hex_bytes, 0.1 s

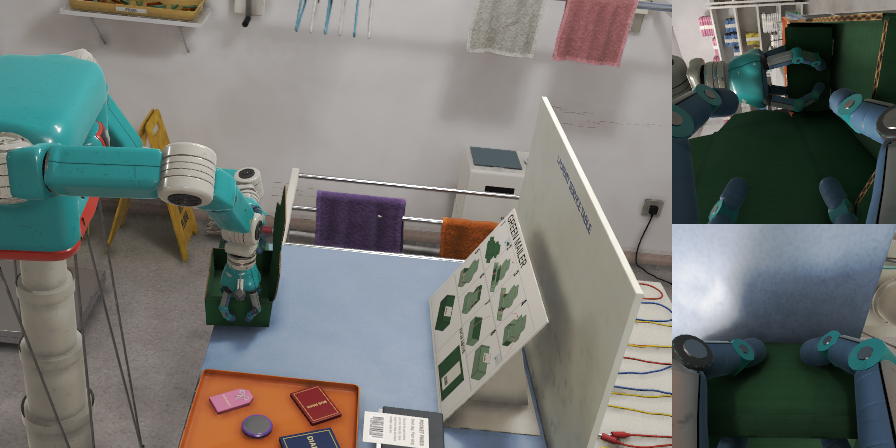R -116 1057 1459, 1 100 0, -75 0 66, 33, tips 0 -25 121, 23 0 121, 0 22 120, -21 0 120. L -126 981 1643, 5 15 -99, -67 74 8, 79, tips 0 46 124, 46 0 123, 0 -46 123, -45 0 124. Base. Camera 1087, 4 49 87, 100 -9 0

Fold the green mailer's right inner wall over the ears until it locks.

80D7F6803800800800D828008127FB7DF8007F08007F07FA81B8007FB8008008008008008004888007F37F2800800800800800800800800800800800800
